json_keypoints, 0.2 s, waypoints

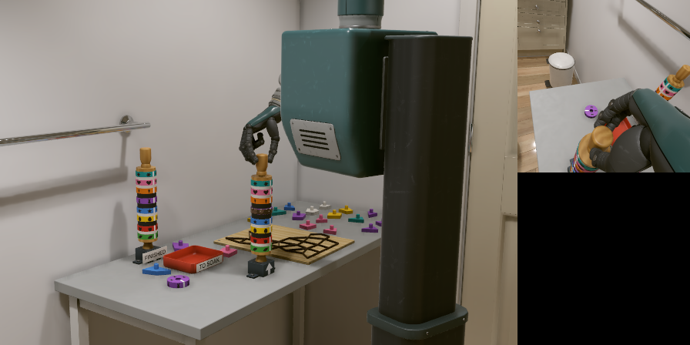R 557 -183 298, -32 14 -94, 42 91 0, 23, tips 14 29 124, 24 65 125, 6 67 125, -10 43 56, -22 42 51. Base. Camera -722 771 557, 79 -58 -18, -59 -81 0
{"arm": {"points": [594.4, -199.4, 410.6, 547.6, -201.9, 298.0, 565.4, -163.2, 297.9], "thumb": [14.5, 28.5, 123.6], "index": [24.1, 65.4, 125.1], "middle": [6.3, 66.8, 125.5], "ring": [-10.1, 42.7, 55.6], "little": [-22.0, 42.1, 50.7]}, "base": [0.0, 0.0, 0.000]}

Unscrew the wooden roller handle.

{"arm": {"points": [588.5, -176.7, 410.8, 553.7, -193.7, 296.4, 551.9, -166.2, 296.2], "thumb": [15.3, 42.3, 120.0], "index": [22.8, 58.0, 123.1], "middle": [6.2, 58.8, 122.7], "ring": [-10.2, 42.9, 55.3], "little": [-21.6, 42.1, 50.7]}}
